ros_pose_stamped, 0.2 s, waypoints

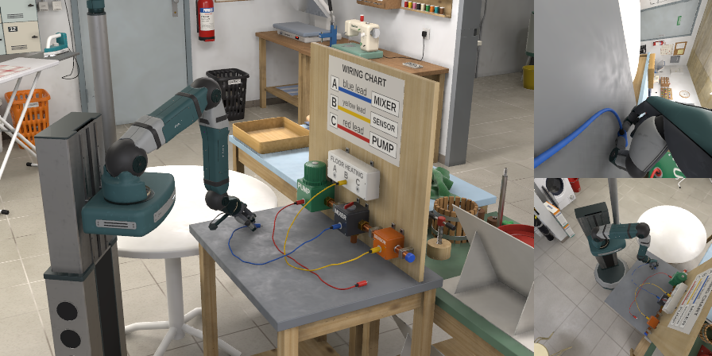R 339 449 822, 68 16 -72, -22 97 0, 3, tips 18 33 105, 19 59 107, 6 43 71. Base. Camera 738 -1739 1857, -15 92 -36, 99 16 -1
pose: {position: {x: 0.3394, y: 0.4490, z: 0.8220}, orientation: {x: -0.104, y: 0.921, z: 0.044, w: 0.373}}
gripper: {position: 0.0027}
thumb: {thumb_x: 0.0183, thumb_y: 0.0335, thumb_z: 0.1053}
index: {index_x: 0.0195, index_y: 0.0592, index_z: 0.1072}
middle: {middle_x: 0.0065, middle_y: 0.0432, middle_z: 0.0705}
base: {forward: 0.0000, left: 0.0000, turn_left: 0.000}

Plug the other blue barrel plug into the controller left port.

pose: {position: {x: 0.3393, y: 0.4487, z: 0.8209}, orientation: {x: -0.105, y: 0.921, z: 0.042, w: 0.372}}
gripper: {position: 0.0000}
thumb: {thumb_x: 0.0192, thumb_y: 0.0474, thumb_z: 0.0983}
index: {index_x: 0.0212, index_y: 0.0442, index_z: 0.0987}
middle: {middle_x: 0.0065, middle_y: 0.0432, middle_z: 0.0684}
base: {forward: -0.0001, left: 0.0000, turn_left: 0.000}
